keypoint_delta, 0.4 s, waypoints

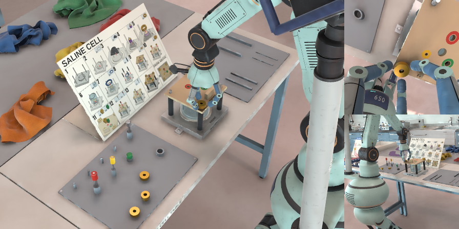R 86 962 1030, 0 100 0, 67 0 74, 37, tips 0 -27 147, 23 13 146, -23 13 147. Base. Camera 1100, 0 70 71, 100 1 0

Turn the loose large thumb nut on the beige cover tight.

R499498500552500482449499518t500500500i501500500m500500500 B500500500
